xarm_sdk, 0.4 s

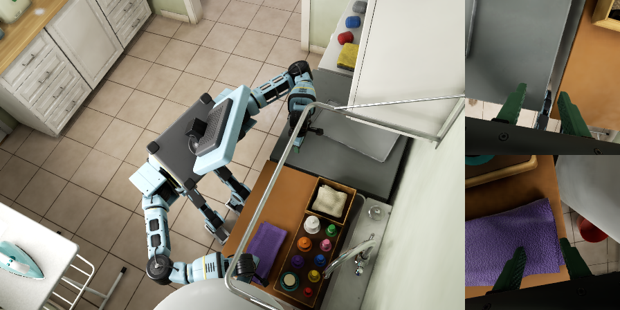R 558 -220 54, -2 4 -100, 29 -96 -5, 50. L 367 327 155, 1 0 -100, 29 -96 1, 47. Base. Camera 879 -318 1596, -43 25 -87, 72 68 -16
right.set_servo_cartesian([558.0, -219.5, 54.4, -177.2, 0.3, 16.8])
right.set_gripper_position(385)
left.set_servo_cartesian([367.1, 326.7, 155.4, 179.7, -0.3, 17.1])
left.set_gripper_position(360)
base.move(0.0, 0.0, 0.0)

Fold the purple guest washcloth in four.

right.set_servo_cartesian([555.8, -216.5, 40.3, -177.3, 0.3, 16.7])
left.set_servo_cartesian([367.1, 326.5, 155.3, 179.7, -0.3, 17.1])
base.move(0.0, 0.1, 0.0)
